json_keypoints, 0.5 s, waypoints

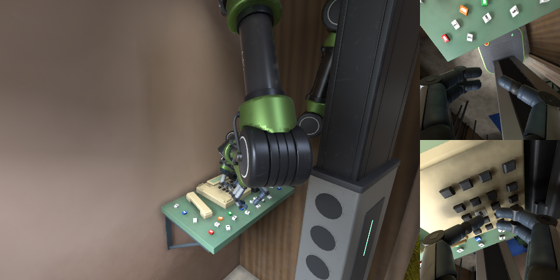R 392 -46 847, -19 -16 -97, -11 -98 19, 17, tips 0 -17 129, 12 17 131, -12 17 130. L 152 97 927, 0 0 -100, -38 -93 0, 26, tips 0 22 130, 12 -21 131, -12 -21 131. Base. Camera -318 615 1392, 77 -56 -30, -59 -81 0
{"right": {"points": [414.7, -26.5, 962.9, 394.1, -27.9, 843.2, 390.2, -64.3, 850.1], "thumb": [0.0, -17.3, 129.1], "index": [11.5, 17.5, 130.9], "middle": [-11.5, 16.7, 130.3]}, "left": {"points": [151.5, 97.8, 1047.4, 143.2, 76.2, 927.5, 160.4, 118.6, 927.4], "thumb": [0.0, 22.1, 129.6], "index": [11.5, -20.7, 130.6], "middle": [-11.5, -20.7, 130.6]}, "base": [0.0, 0.0, 0.000]}

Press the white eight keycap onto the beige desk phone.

{"right": {"points": [414.4, -27.0, 966.8, 393.6, -27.8, 847.1, 389.5, -65.8, 854.3], "thumb": [0.0, -19.2, 130.7], "index": [11.5, 17.2, 130.8], "middle": [-11.5, 15.7, 130.3]}, "left": {"points": [151.5, 97.0, 1047.4, 143.4, 75.1, 927.4, 160.7, 117.8, 927.3], "thumb": [0.0, 22.3, 129.7], "index": [11.5, -20.7, 130.5], "middle": [-11.5, -20.7, 130.5]}, "base": [0.2, -0.1, 0.000]}
